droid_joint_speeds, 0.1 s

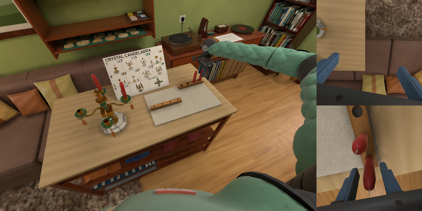R joints 79 53 -93 81 -97 79 -72, 873 -500 97, 0 0 -100, 98 18 0, 40. L joints 21 109 -9 109 114 -95 16, 539 597 556, 0 0 -100, 0 100 0, 110. Torso joints 748. Base. Head -9 50. Camera 137 -69 706, 63 -8 -78, -16 -99 -4

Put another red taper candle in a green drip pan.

[-0.03, -0.01, 0.00, -0.02, -0.01, -0.03, 0.00, 0.64, 0.00, 0.00, 0.00, 0.00, 0.00, 0.00, 0.00, 0.00, 0.000, 0.000, 0.000, 0.00, 0.00, 0.00]
